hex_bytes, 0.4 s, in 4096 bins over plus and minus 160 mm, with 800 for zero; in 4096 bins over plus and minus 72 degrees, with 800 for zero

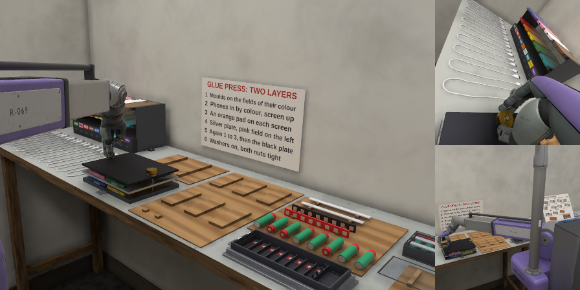R -328 361 1192, -1 100 -1, -24 1 97, 19, tips 11 31 121, 25 62 122, 8 67 123, -8 28 69, -16 30 59. Base. Camera 1237, 1 27 96, 100 -2 0

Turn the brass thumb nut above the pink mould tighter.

8078138028027FDC7DF4C81E8048018008008007F87E87F68018047E37FE80E7F7800800800
